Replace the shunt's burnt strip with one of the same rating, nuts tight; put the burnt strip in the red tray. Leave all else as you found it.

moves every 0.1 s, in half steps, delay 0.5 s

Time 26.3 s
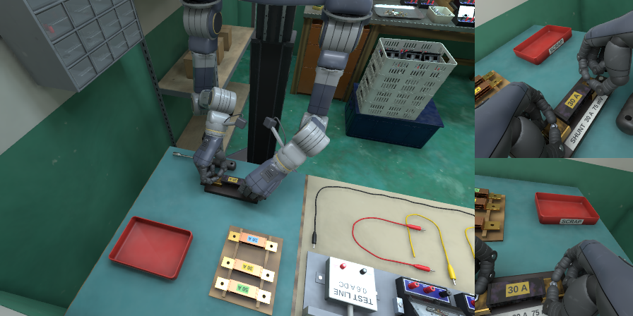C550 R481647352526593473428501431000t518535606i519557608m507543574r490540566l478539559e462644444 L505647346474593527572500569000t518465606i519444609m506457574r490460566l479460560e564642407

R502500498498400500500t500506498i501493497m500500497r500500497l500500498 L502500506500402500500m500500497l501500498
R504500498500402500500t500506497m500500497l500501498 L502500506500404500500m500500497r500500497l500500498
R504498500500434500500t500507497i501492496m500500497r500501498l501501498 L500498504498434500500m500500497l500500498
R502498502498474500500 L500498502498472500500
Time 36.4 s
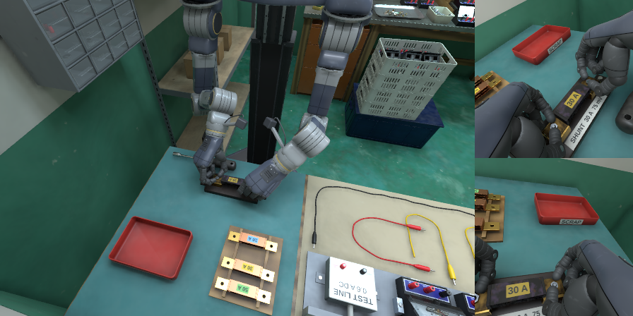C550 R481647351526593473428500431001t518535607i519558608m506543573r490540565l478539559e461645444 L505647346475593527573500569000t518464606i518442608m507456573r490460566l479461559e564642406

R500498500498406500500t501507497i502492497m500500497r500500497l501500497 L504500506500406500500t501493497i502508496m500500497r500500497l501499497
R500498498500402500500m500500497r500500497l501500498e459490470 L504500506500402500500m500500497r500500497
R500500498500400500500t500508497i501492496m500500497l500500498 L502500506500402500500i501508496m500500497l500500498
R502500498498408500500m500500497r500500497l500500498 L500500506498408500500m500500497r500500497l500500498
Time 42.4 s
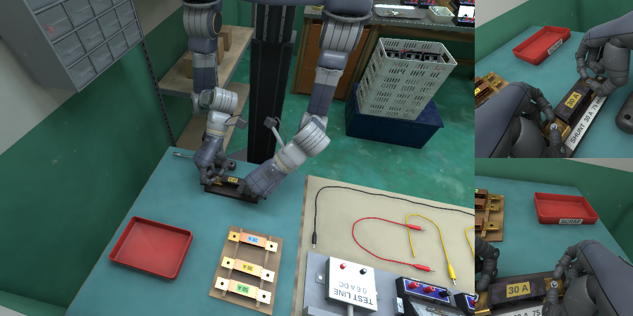C550 R481647352526593473427500432005t517532606i519561608m507543568r490541559l479540554e461644443 L505647346474593527573500568004t518467606i519439608m506457569r490460561l478460555e564642407

R500500502500498500500t500497500i501494499 L502500502500498500500t500501500i500505500
Rt500499499i500497498 Lt500503500i501505500
R500500502500498500500t501503497i501495497m500500498r500500497l500501498 L500500502500498498500t500501499i500502498
R502500502500482500500t500507496i501493495m500500497l500500497 L502500504500482498500t500497498i501504496m500500498r500500498l500500498
R502500502500446500500m500500497 L504500506500446500500t501493497i501506495m500500497r500500497l501500497
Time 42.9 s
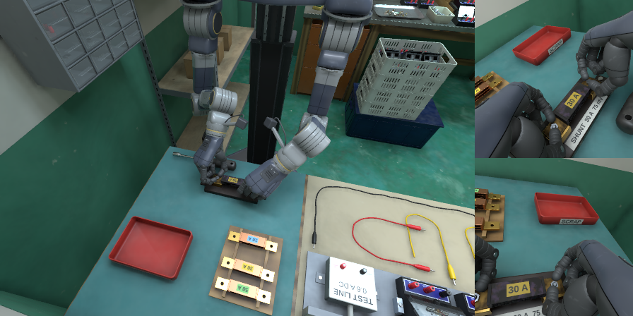C550 R481647352526593473428500431000t518536606i519558608m507543573r490540565l479539558e461644443 L505647345474593527573500569000t518465606i519442608m506457573r490460565l479461558e564642407

R500500500500414500500t500508497i501492496m500500497r500500497l501500498e488500512 L504498506500414500500m500500497
R500500498500402500500m500500497l501501498 L504498506500402500500t501493497i502508496m500500497r500500497l501499497
R502500498498402500500t500507497m500500497r500500497l501501498 L504500506500402500500m500500497r500500497
R502500498498402500500m500500497r500500497l500500498 L502500506500402500500t500494497m500500497l500500498
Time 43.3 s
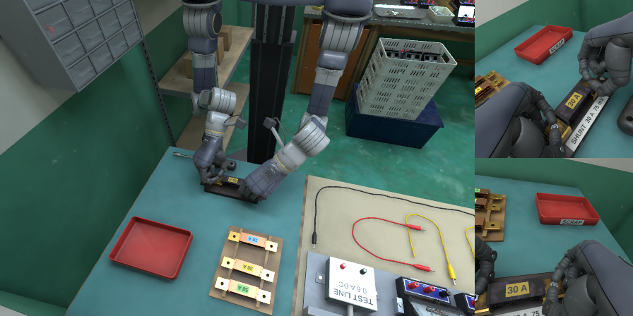C550 R481647351526593474428500430000t518534606i519556608m507543574r490541566l479539559e461644444 L505647345474593527572500570001t518466606i519445609m506457574r490460566l479461559e564642407

R502500498498416500500 L500498506498416500500i500508496m500500497r500500497l500500498
R502498500498454500500m500500497r500501497l500500498 L500498504498454500500m500500497l500500498
Lm500500497r500499497l500499498
Rt500506497i501493496m500500497r499501498l500501498 L502498502500498500500t501494497m500500497l500499498
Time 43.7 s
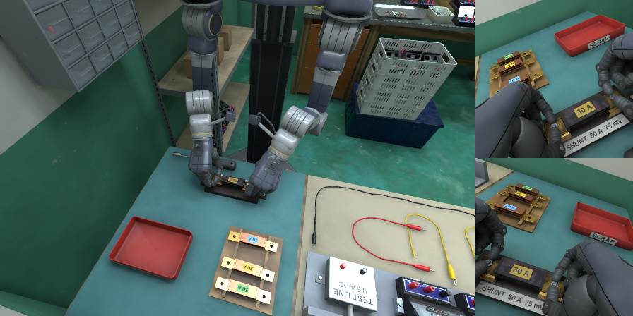C550 R481647352536593492476501403000t518535606i519556608m507544569r490541562l479540556e458644444 L505647345464593509524499597000t518465606i519444608m506457570r490460563l479461556e567645418

Rt500504498i501495497m500501498r499501498 Lt500495498i501506497m500499498r499499498
Rt500503499i501496498l500501499 Li501507496m500499498r499499498l500499499
Rm500501501r500501500l500501500 Lt500497498i501505497
Lt500498499i501504498m500499500r500499499
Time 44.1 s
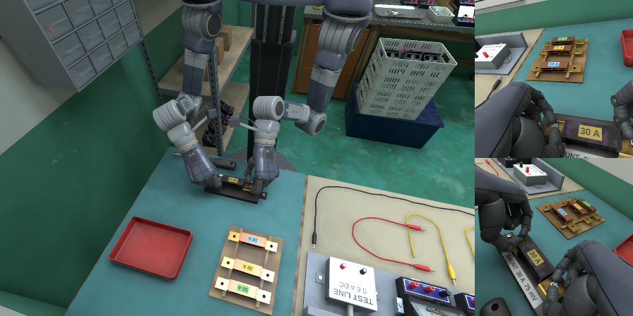C550 R482647352535593512533500406000t518535606i519556608m507544566r491541559l479540553e449640435 L505647345465593488468500595000t518465606i519444608m506456567r490460559l479460553e565645418

Rr500500501l500500501 Lm500500501r500499501l500500501
Lm500500502
Lr500500501
R502498504
hold
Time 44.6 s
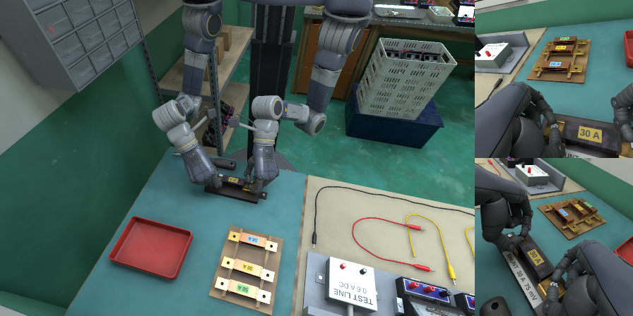C550 R482647352535593512533500406000t518535606i519556608m507545564r490542557l478541552e449640435 L505647345465593488467500594000t518465606i519444608m506455563r490458556l478459551e565645417

R502500504500502500500t500502499i501497498 L500500504500502500500i500503498
R500500504500524500500t500501499i500498499 L500500502500524500500t500499499i500501499
R500500506502552500500t500499500i500501500 L500500502500552500500t500501500i500499500
R502500508502576500500t500498500i500502500 L500500500500576500500t500502500i500498500
R502500506500592502500t500496501i500503500 L500500500500594500500t500504500i500497500
R500500506500600502500t500498500 L498500498500600500500t500502500
R500500506500602500500 L496498498500602502500
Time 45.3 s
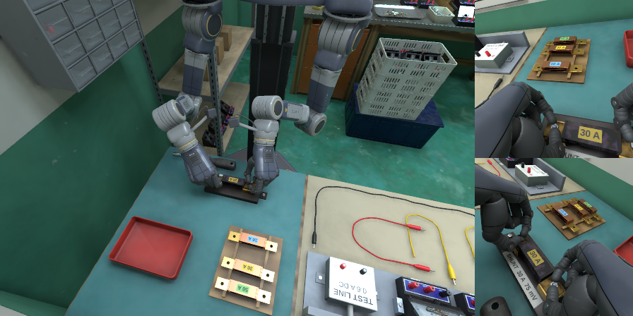C550 R482647352535593512532500405000t518535606i519556608m507545564r490542557l478541552e449641435 L505647345465593488467500595000t518465606i519444608m506455565r490458558l478459552e565645418

R500498502498588500500 L498496498498590502500i500499500
R500496500498550502500 L500496500498550502500i500498500m500501504r500502503l500500502
Ri499502499m500499502r500499502l500500501 L500498502t500499501m500500506r500503504l501503503
R500498504500502500500m500499505r500499504l501498503 L500498504500502500500m500500506r500501506l500501503
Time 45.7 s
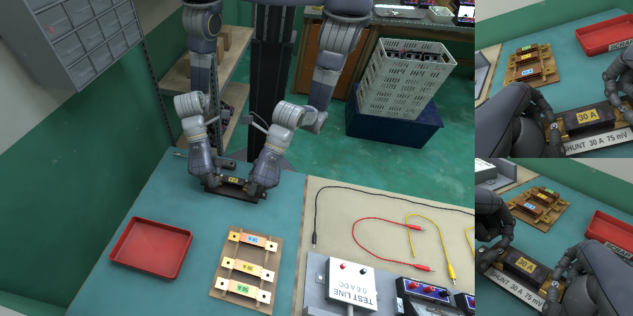C550 R482647352536593493479501402004t518533606i519559609m507545564r490542557l478541552e459644445 L505647346464593508521499598003t518467606i519442608m507455565r490458558l478459552e567645418

Rm500500506l500499503 Lm500500505
Rm499500506 Li499500500r500499503l500500502
Rm499500505r500500502l500500502 Ll501501503
Ri500499500m500500502r500500502
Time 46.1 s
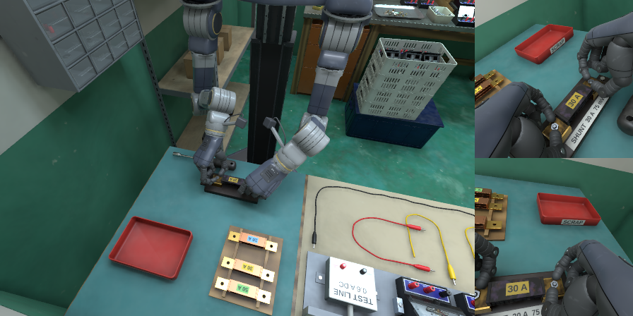C550 R481647352526593473428500431005t518533606i519560609m507545564r490542557l478541552e461644443 L505647345474593527572500569005t518468606i519440608m507456566r490458558l478459553e564642407

R500500500i500499500m500500502r500500502l501500502 Lr500500501
Rr500500502 Lm500500501l500500501
Rr500500502l500500502 Ll500500501
Rr500500502 Lr500500501
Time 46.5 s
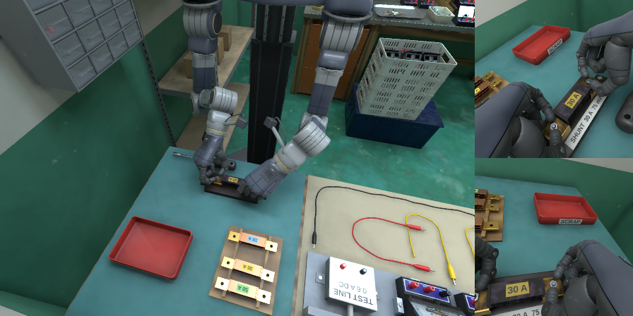C550 R481647352525593473427500432006t518533606i518562608m507544571r490541561l478540555e461644443 L505647346475593527573500568005t518467607i518439608m507456573r490459564l478460556e564642406

Rl500500501
Rt500501501i500498500r500499501l501499501 Lt500499500i500502500
Rt500504501i501495500 Lt500495500i501505500
R502500502500498500500 L500500502500498500500i501506500
Rt500504500i501495500 Li501506500
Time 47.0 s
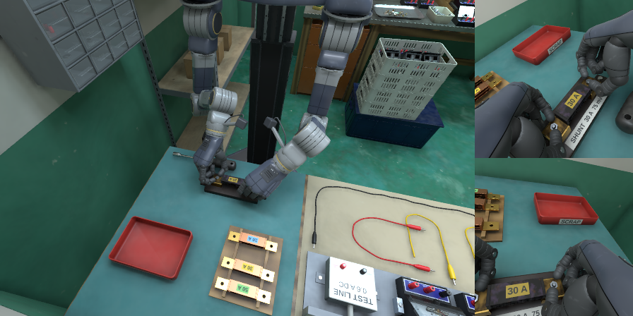C550 R481647352526593473427500432005t518533606i518561608m506544574r490541565l478540559e461644443 L505647346475593527573500568004t518467607i518439608m507456574r490459565l478461559e564642406

R500498502500498500500t500498500i500495500 L500500502500498500500t500503499
Rt500499499i500498499 L500500502500498500500t500500498i500503498
R500500502500496500500t501502497i501496496m500500498r500501498l500501498 L500500502500496500500t501496497i501505496m500500497r500500497l501499498
R500500502500468500500t501507496i502494495m500500497r500500497l501500497 L502500504500468500500t501493497i502507495
R500500500500430500500m500500497r500500497l501500497 L504500506500430500500t501493497m500500497r500500497l501499497
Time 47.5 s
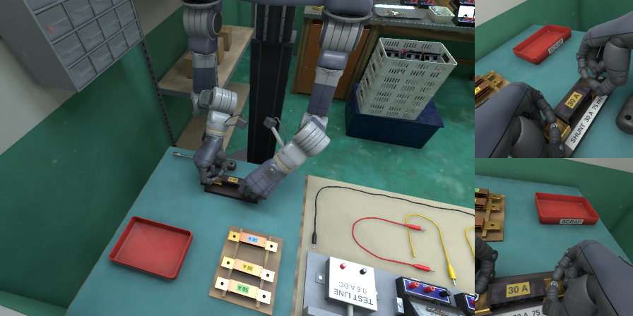C550 R481647352526593473428500431000t518536607i519557608m506544574r490540566l479539560e461644443 L505647346474593527572500569000t518464607i519443609m507456574r490459566l478461559e564642406

R500498498498408500500t500507497i501492496m500500497r500500497l501500497 L504500506500410500500t501492497i501508496m500500497r500500497
R502498498498402500500m500500497r500500497e465492479 L502500508500402500500m500500497r500500497l500500498
R502498498498402500500m500500497r500500497l500500498 L502500508500400500500m500500497r500500497l500500498
R502500498500402500500i501492496m500500497r500500497l500500498 L502502506500402500500t501493496m500500497r500500497l500500498
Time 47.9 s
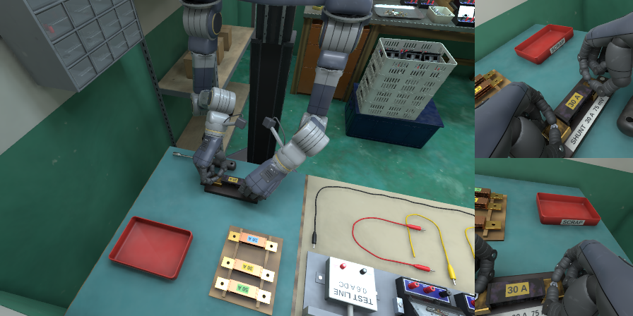C550 R481647351527593475431501427000t518535606i519556608m506544573r490540565l479539559e461644443 L505647345473593526569499573000t518465606i519445608m507456572r490459565l479461558e564643407

R502498500498430500500 L502500506498430500500
R502498502498472500500m500500497r500501497l500501498 L500500504498470500500m500500497r500499497l500499498
hold
Rm500500497 Lm500500497l500499498
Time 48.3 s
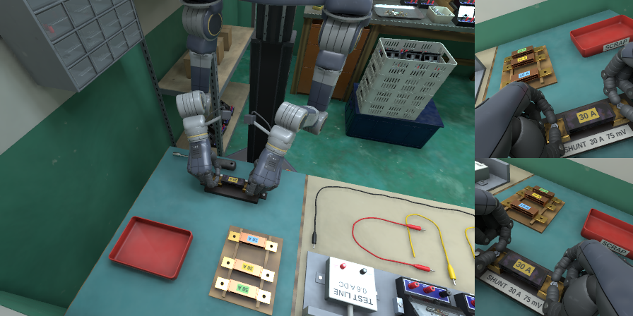C550 R481647352537593498493501400000t518535606i519556608m506544569r490540561l479539555e458644444 L505647345463593503507499600000t518464606i519444608m507456569r490459561l479460555e567645418

Rm500501498r499501499l500501499 Lm500499498r500499499
R500500502500510500500t500504498i501495498r500501499 L500500502500512500500t501496498i501505497m500499499
R500500504500536500500t500501500i500499500m500500501r500500501l500500501 L500500502500538500500t500499500i500501500m500500501r500500501l500500501
R500500506500564500500t500499500i500501500r500499501l500499501 L500500500500564500500t500501500i500499500r500501501
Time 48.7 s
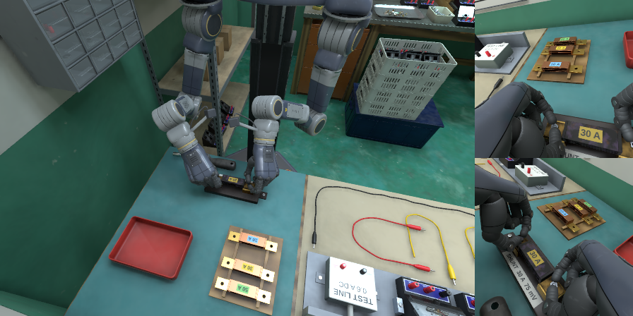C550 R482647352535593512533500405000t518535606i519556608m506544566r490541558l479540553e449640435 L505647345465593487467500594000t518465606i519444609m507456565r490459558l479459553e565645418

R502502506502586500500t500497500i499503500 L500502500500586500500t500503500i500497500
R502502506502598500500t500496500 L498502500500598500500t500505501i500496500
R502498506500600502500i500502500 L496498498500600500500t500502500
R502498506500600502500t501500500 L496496496498600502500
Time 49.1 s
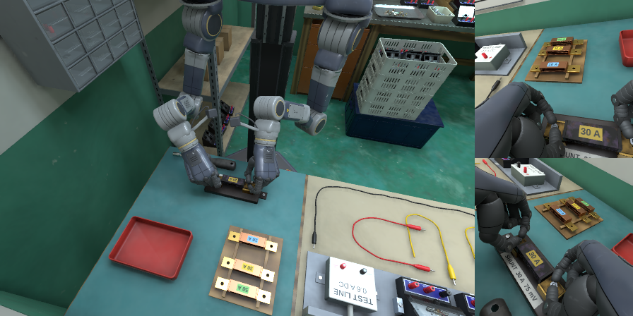C550 R482647352536593509526500403000t518535606i519556608m506545563r490542557l478541552e450641436 L505647345464593490474500597000t518465606i519444608m507455563r490458557l478459551e565645418

R502498502498572500500t500501500i500501499 L500496498498572502500i500498500m500501503r500500502l500500501
R500498500498530500500m500500501 L502496500498530502500i499499500m500500506r500500503l500500503
R500498502i500502500m500499504r500500502l501500502 Lm500500506r500501503l501502505
Ri500501500m500499504r500500503l501499502 L500498504500500500500m500500505r500500502l501502503
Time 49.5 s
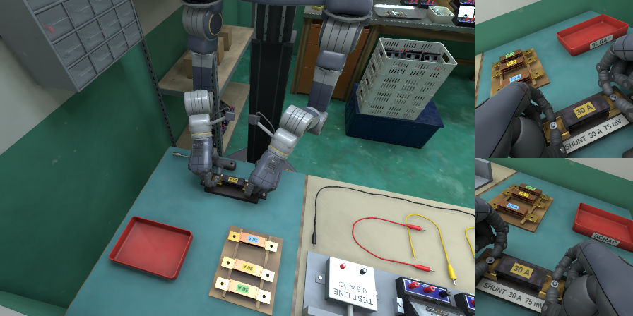C550 R481647352535593486461501408005t518532606i518559608m506544565r490540558l478540553e460645446 L505647346466593515539499592005t518468607i519440609m507456564r490459558l478459552e567645417

Rm500500506r500500504l501498503 Lr500500502l501501502
Rm500500505r500500504l501499503 Lr500500502l500500501
Rt499505500i500495500m500500505r500500505l500500505 Lt500495500i501506499m500500503r500500504l500500503
Rr500500504 L500500502500498500500
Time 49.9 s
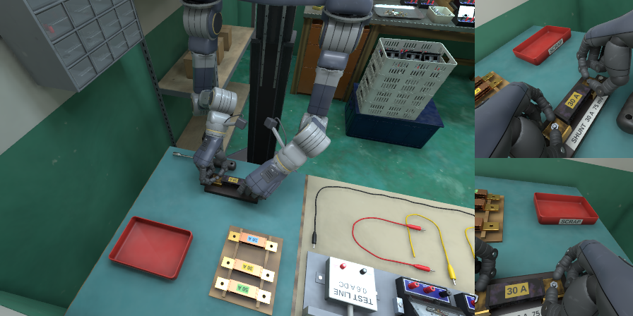C550 R481647351526593473427500432005t518533606i518560608m506544565r490540558l478540553e461644444 L505647345474593527573501568005t518467606i518439608m507456568r490459560l478459554e564642407

R500500502500498502500i501495500 Li501506499
Rt500497500i501495500 L500500502500498500500t500503500
R500500500500498500500t500499499i500498499 Lt500501498i500503498m500500499
R500500502500496500500t501503497i501496497m500501498r500500498l500501498 L500500502500498500500t500497497i501505497m500500497r499500498l500500498
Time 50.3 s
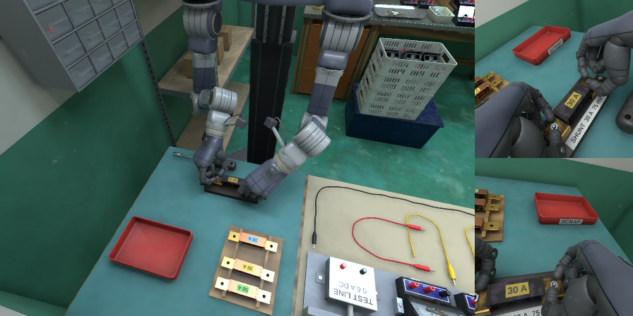C550 R481647352526593473427500432004t518533606i518561608m506543572r490540563l479538557e461644443 L505647346474593527573500568004t518467606i518439609m507457572r491460563l479460557e564642407

R502500502500484500500t501507496i501495496m500500497r500500497l501500497 L502500504500486500500t500493497i501507496r499500497l501500497
R502500500500450500500m500500497l501500497 L504498504500448500500m500500497
R502500498500418500500t501508497i501493497m500500497r500500497l501501497 L504500506500416498500t501493497i502508496m500500497r500500497l501499497
R500500498500404500500m500500497r500500497l501501497e474496493 L504500506500404500500m500500497r500500497
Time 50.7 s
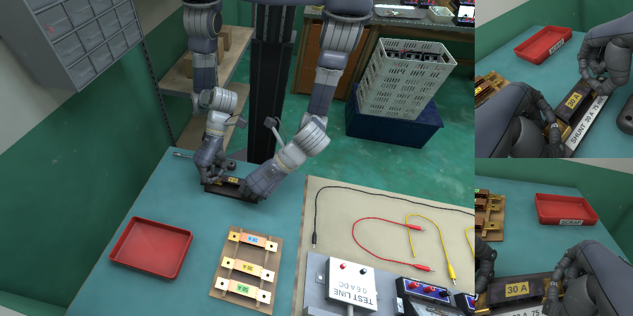C550 R481647352525593473428500431000t517535606i519556609m506543574r490540566l479539560e461644443 L505647345474593527572500569000t518465606i519443608m507457574r491459565l479461560e564642407

R502500498500402500500m500500497 L502500506500402500500m500500497l500500498
R502500498498400500500m500500497r500500497l500500498 L500500506500400500500m500500497r500499497l500500498
R504500498498412498500 L500500506500412500500
R502500500500450498500i501492496m500500497r500501497l500500498 L500498504498450500500m500500497r500499497l500499498
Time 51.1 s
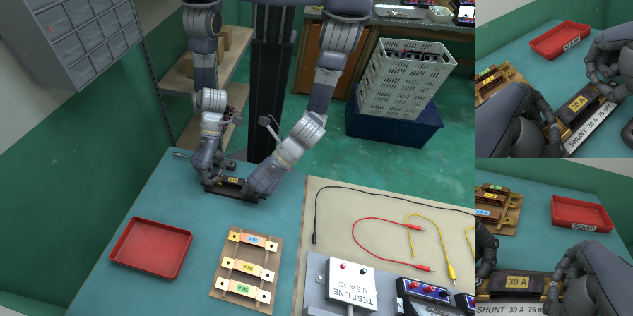C550 R481647352532593482449501414000t518535605i519556607m506543571r490540563l479539557e461645446 L505647345468593519551500586000t518465606i519444608m507457571r490460563l479460557e565644411

hold
Lm500499497r500499498l500499498
Rm500501498r499501499l500501499
hold
